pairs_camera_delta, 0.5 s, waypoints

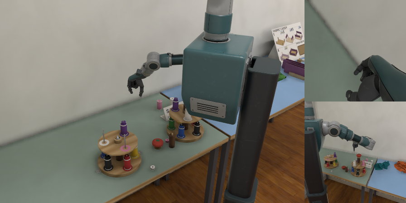R -87 -47 1497, 1 87 49, -84 -26 48, 27, tips 15 18 124, 15 76 125, 7 43 74, -10 40 66, -21 39 59. Base. Camera 885, -1 -87 -50

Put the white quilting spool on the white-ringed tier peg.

position x=+140 y=-20 z=+142 rotation rx=-0.1 ry=-6.1 rz=-3.6 grip=-1 thumb thumb_x=+0 thumb_y=+0 thumb_z=+0 middle middle_x=+0 middle_y=+0 middle_z=+0 ring ring_x=+0 ring_y=+0 ring_z=+0 little little_x=+0 little_y=+0 little_z=+0 | base forward=+0 left=+0 turn_left=+0.0
